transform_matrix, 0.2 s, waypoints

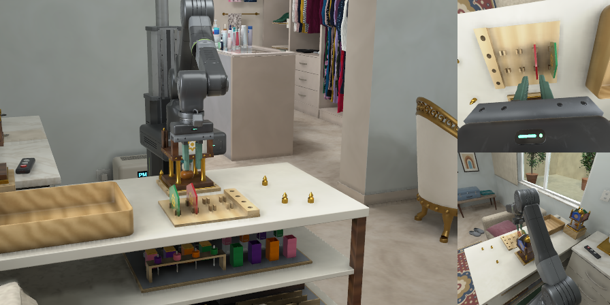R 676 -229 131, -1 1 -100, -12 -99 -1, 22. Base. Camera 2105 -822 564, -87 43 -25, 44 90 0
matrix: 0.993 -0.120 -0.011 0.676 -0.120 -0.993 0.007 -0.229 -0.012 -0.005 -1.000 0.131; gripper: 0.022
base: 0.000 0.000 0.000

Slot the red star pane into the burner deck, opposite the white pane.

matrix: 0.992 -0.123 -0.003 0.691 -0.123 -0.992 0.005 -0.238 -0.004 -0.005 -1.000 0.112
